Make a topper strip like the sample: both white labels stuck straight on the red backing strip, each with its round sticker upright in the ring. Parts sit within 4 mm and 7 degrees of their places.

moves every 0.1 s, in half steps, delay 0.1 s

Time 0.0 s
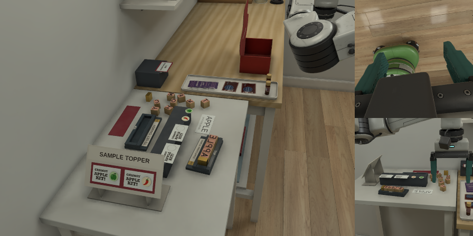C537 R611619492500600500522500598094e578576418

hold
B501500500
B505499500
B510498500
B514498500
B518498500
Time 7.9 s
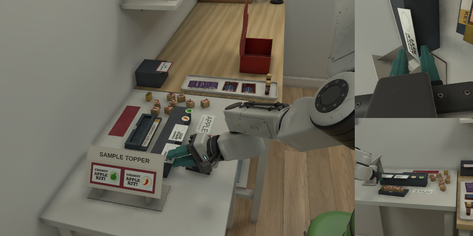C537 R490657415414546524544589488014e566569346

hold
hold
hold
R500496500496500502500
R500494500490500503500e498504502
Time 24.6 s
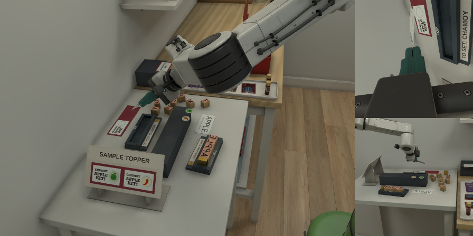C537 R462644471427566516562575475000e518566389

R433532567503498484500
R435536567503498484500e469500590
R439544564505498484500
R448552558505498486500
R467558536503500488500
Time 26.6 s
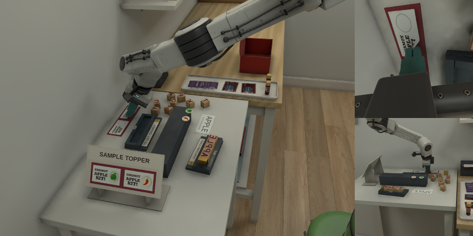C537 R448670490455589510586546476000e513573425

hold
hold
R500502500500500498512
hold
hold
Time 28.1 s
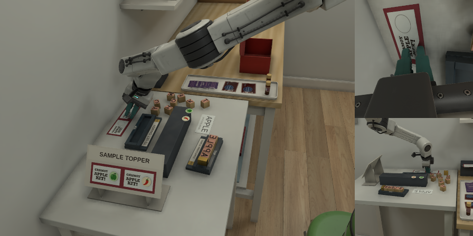C537 R448671490459590511587543476011e513574426

R500512500492500473500
R502508500494500473500
R502490500497500484500
R502472500498500494500
R500472498
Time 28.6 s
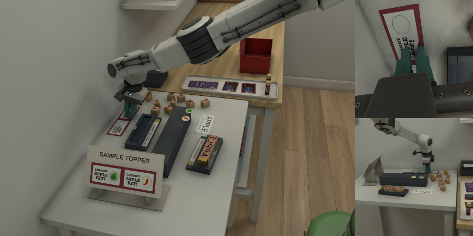C537 R448669490475597507593526474012e513574432

hold
hold
hold
R463504533503496514500
R433512563506492527500
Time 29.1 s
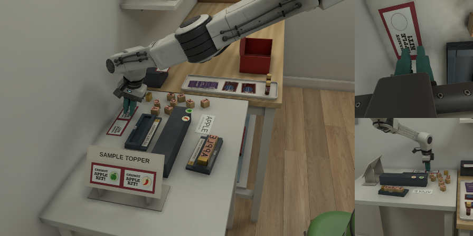C537 R445668492471595508592530476012e513574435

R450516552506494523500
R481514519503498510500
R494512500
R500512502
R504500502
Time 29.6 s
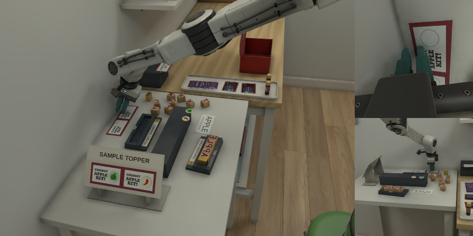C537 R438671498462592509590539479012e517576448

R508490501
R527490494498500494500
R541494489497500488500e485488461
R535504491497500488500
R514510495
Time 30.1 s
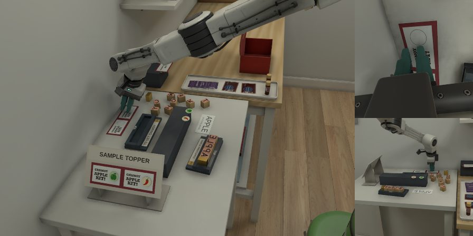C537 R445670497468594508592533478012e514574441

R502514498
R500512500
R500510500
R500510500
hold
R500510500
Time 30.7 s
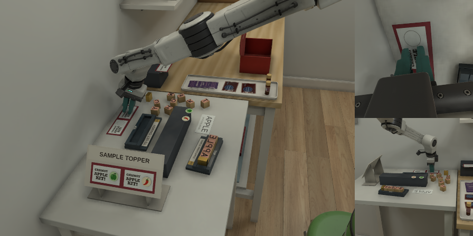C537 R445671497469595508592532478012e515575442

hold
R500504500500500502524
R500490500
R502470500500496500500
R504448498502490498500
R510434495504482494500
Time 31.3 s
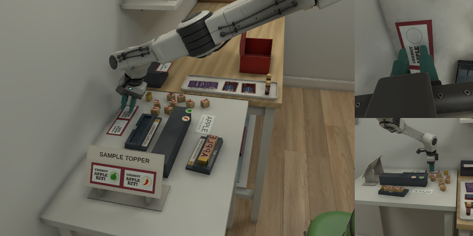C537 R446665497469595507593532481030e513572438

R519422489507472492500
R527424486507466492500e480452448
R534442480507466490500e486460449
R540464477509466491500
R546484471509464493500
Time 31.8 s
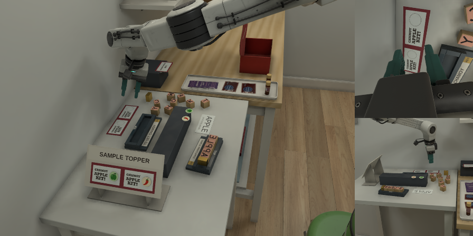C537 R453649493474596505596526511036e508562424

R548496469511464493500
R550506470511464493500
R550506470510466495500
R552502470510466495500e512504449
R550498470510464497500e512502449
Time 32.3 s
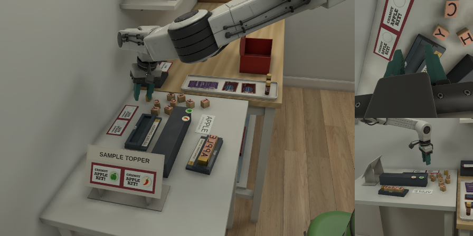C537 R466650484477597506588518543036e510564409

R548496469510464497500e514504449
R550496470510466497500
R548494471512466499500
R548494471512464499500
R548494471512464499500
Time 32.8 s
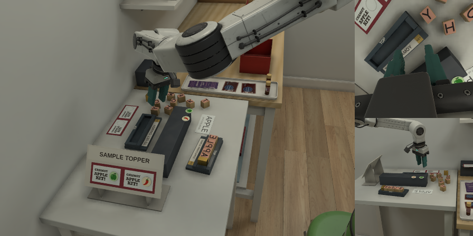C537 R479648476476597509570511571036e515567395

R548498471510466501500e525514458
R550500470510466503500
R550500470510464503500
R550502470510464503500
R546502471510466503500
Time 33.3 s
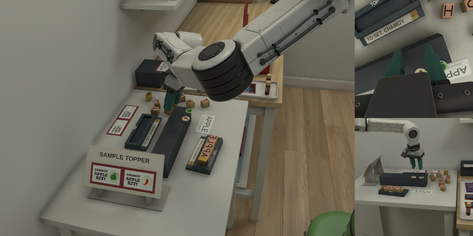C537 R492648468471595510543504590036e524573383

R544500471510468503500
R536500479506476502500
R519500489502488502500e511506489
hold
R500498500500500500500
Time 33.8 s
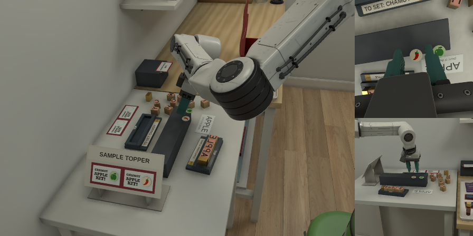C537 R499648464467594509527500596036e530577378

hold
hold
hold
R500516500
R500530500
R500534500
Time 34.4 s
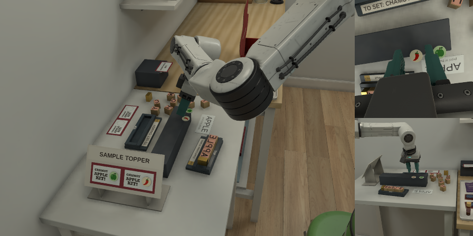C537 R499651464467594509527500596036e531578378

R500528500
R500520502
R500514500
R500508500
hold
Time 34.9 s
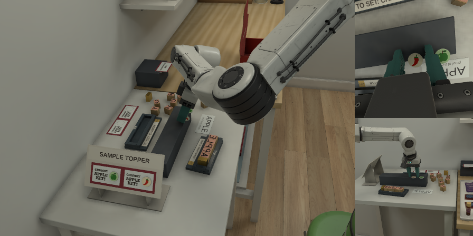C537 R499656464467594509527500596036e532580379

hold
R500500500500500500485
hold
hold
hold
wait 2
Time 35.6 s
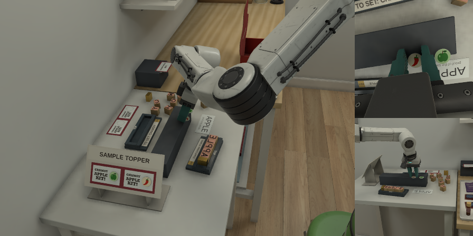C537 R499656464467594509527500596025e532581379

R500498500
R500492500
R500478500
R502462500e490478493
R500462500
R500478500
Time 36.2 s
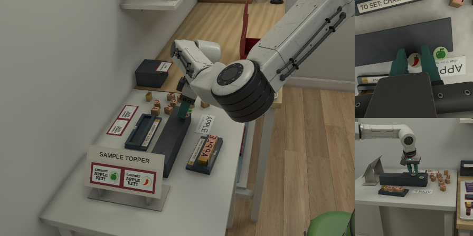C537 R499651464467594509527500596025e531578378

hold
hold
hold
R477502516
R451504533
R430506549
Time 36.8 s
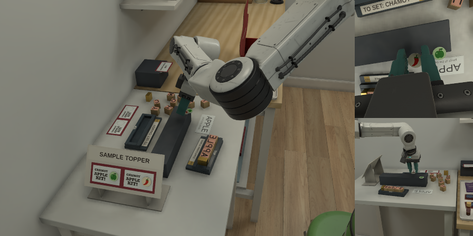C537 R496650466467594509527500596025e528577382

R420508556e459498567
R413508562500498500500e456494577
R409506562e462494579
R409504563502498502500e468496582
R411506564502498502500e472494584
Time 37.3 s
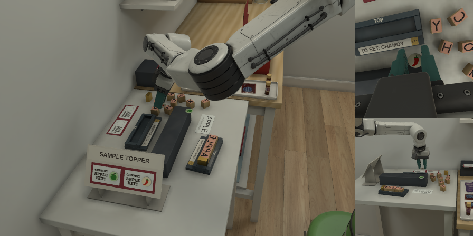C537 R474652481468594508526500597025e518577403

R411510562e473492594
R411514562500498502500
R415528560
R424540557
R441546544e512514609
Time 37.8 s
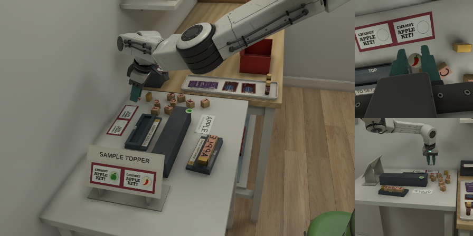C537 R451657498467594508524500597025e514576431

R457546533502498502500
R479532516
R492512505500500502500
hold
hold
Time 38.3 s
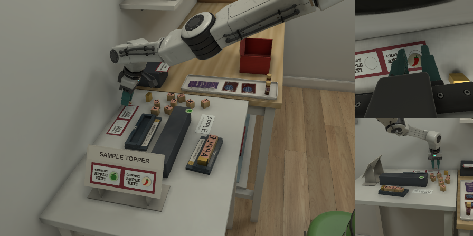C537 R443665504467594508524500597025e516577445

hold
hold
R500514500
R500528500
R502530498
R502520498
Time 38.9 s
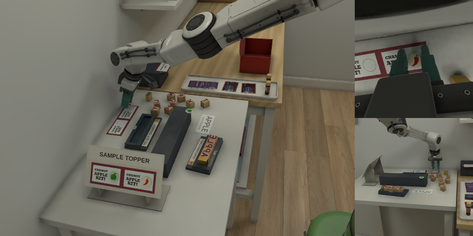C537 R443669504467594508524500597025e518578448

hold
R500502500
hold
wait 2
R500500500500500500511
hold
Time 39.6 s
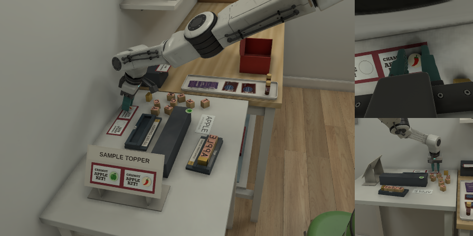C537 R443671504467594508524500597025e519579449

hold
hold
hold
hold
R502496500
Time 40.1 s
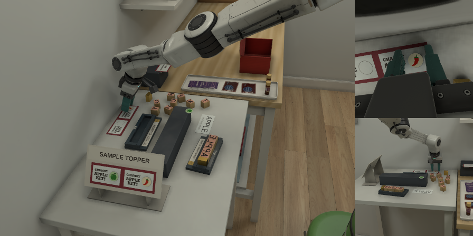C537 R443671504467594508524500597036e519579450

R502488500498500500500
R499486490494500502500
R492490469492500501500
R493498465492500501500
R495504480
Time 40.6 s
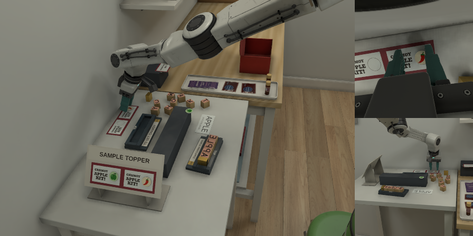C537 R442669499466594504524505597036e517578446

R500510496
R500512500
R500512500
R500512500
R502514500
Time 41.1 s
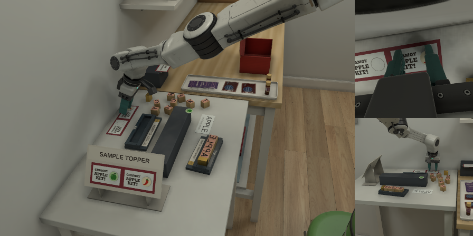C537 R442670499466594503524505597035e518578448

hold
hold
R502498498
R504482496
R510460495
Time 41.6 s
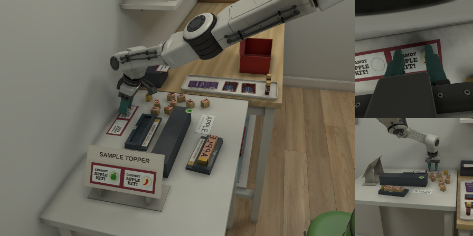C537 R443669499466594503524505597036e517578445

R523440492e481486424
R541432483502500500500e479480404
R562432474e486482395
R581444468502502498500e498492396
R593458467e509500402
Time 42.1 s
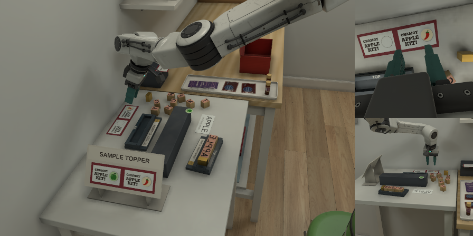C537 R455653494465594505524504597036e514575421

R601474463502502498500e517508411
R603488461502502498500e524512418
R603496459502502498500e528516426
R603498461502502498500e531516430
R605496462502502496500e533514434
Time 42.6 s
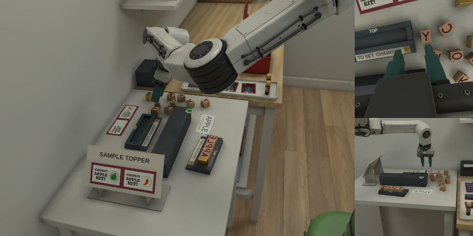C537 R482650483466594508526502596036e520578399

R603492459502502496500e532510440
R589492464e528508450
R570496473e523506464
R541498485
R516498495500500500500
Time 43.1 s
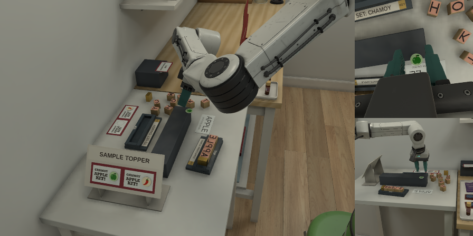C537 R502648475467594509527500596036e526580388

hold
hold
hold
R500516500
R500530498
R500534498
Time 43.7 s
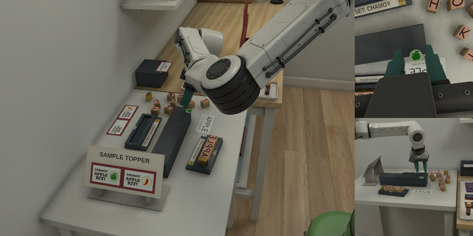C537 R502650475467594509527500596036e527582388

R498528500500498500500
R500522500
R502514500
R500506500
hold
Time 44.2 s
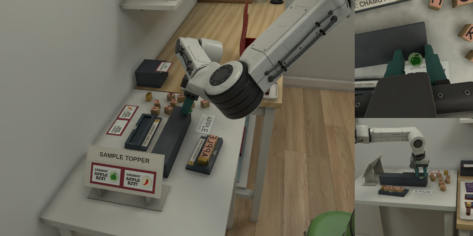C537 R502656475467594509526500596036e529584389

hold
R500500500500500500485
hold
hold
hold
hold
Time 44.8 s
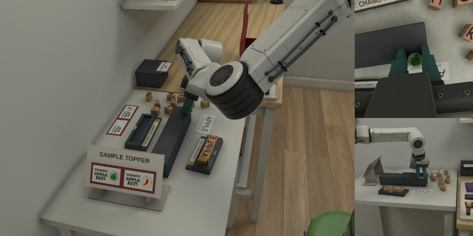C537 R502656475467594509526500596025e529584389

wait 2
R500494500
R500488500
R500470500
R500458500e486478495
R500468500
